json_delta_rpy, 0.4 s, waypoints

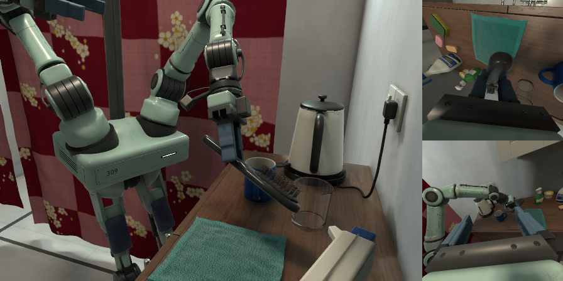R 196 -182 453, 69 66 -28, 65 -74 -17, 94. L 503 -54 172, 46 -30 -84, -27 85 -45, 27. Camera 889 -477 400, -69 65 -32, 68 73 0

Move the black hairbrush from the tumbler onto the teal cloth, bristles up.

{"right": {"position": {"x": 0.0, "y": 0.1, "z": 0.1}}, "left": {"position": {"x": -4.4, "y": -45.9, "z": -74.9}, "rotation": {"roll": 19.0, "pitch": -11.2, "yaw": -21.7}, "grip": 0.00}}
